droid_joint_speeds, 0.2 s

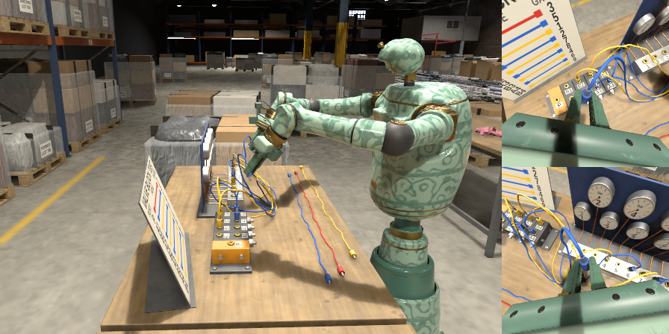R joints 87 30 -73 94 83 -87 52, 618 -89 246, 58 23 -78, 54 -82 17, 15. L joints 96 50 -83 84 101 -74 18, 645 284 254, 53 -20 -82, -57 -80 -18, 15. Torso joints 359. Base. Camera 688 1447 610, -4 -96 -28, -100 4 1

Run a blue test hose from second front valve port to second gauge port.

[-0.04, -0.43, 0.05, -0.84, -0.54, 0.76, -0.20, 1.00, -0.26, -0.26, 0.14, -0.53, -0.41, 0.77, -0.02, 1.00, 0.007, 0.000, 0.000, 0.00]
